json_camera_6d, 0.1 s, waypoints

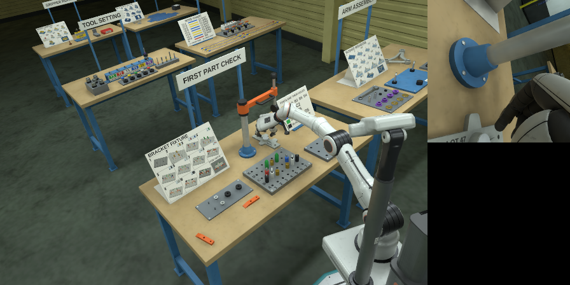R 328 -49 1988, 17 40 90, -99 4 17, 30, tips 21 31 177, 22 102 178, 9 62 105, -14 57 94, -30 55 84. Base. Camera 1211, -14 -81 -57
{"arm": {"position": [0.328, -0.049, 1.988], "rotation": [-0.031, 0.914, -0.404, -0.985, 0.041, 0.167], "gripper": 0.030, "thumb": [0.021, 0.031, 0.177], "index": [0.022, 0.102, 0.178], "middle": [0.009, 0.062, 0.105], "ring": [-0.014, 0.057, 0.094], "little": [-0.030, 0.055, 0.084]}, "base": [0.000, 0.000, 0.000]}

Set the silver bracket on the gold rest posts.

{"arm": {"position": [0.328, -0.049, 1.988], "rotation": [-0.039, 0.914, -0.403, -0.985, 0.034, 0.172], "gripper": 0.029, "thumb": [0.021, 0.031, 0.177], "index": [0.022, 0.102, 0.178], "middle": [0.009, 0.062, 0.104], "ring": [-0.014, 0.057, 0.094], "little": [-0.030, 0.056, 0.083]}, "base": [0.000, 0.000, 0.000]}
